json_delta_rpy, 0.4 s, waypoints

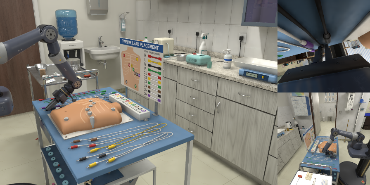R 362 109 15, -80 -1 -59, 1 -100 0, 11. Base. Camera 104 -1300 563, 51 79 -32, 84 -55 -1

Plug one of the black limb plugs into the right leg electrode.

{"arm": {"position": {"x": 0.3, "y": 0.8, "z": -1.2}, "rotation": {"roll": 0.5, "pitch": -1.7, "yaw": 0.0}, "grip": 0.16}, "base": {"forward": 0.0, "left": 0.2, "turn_left": 0.0}}
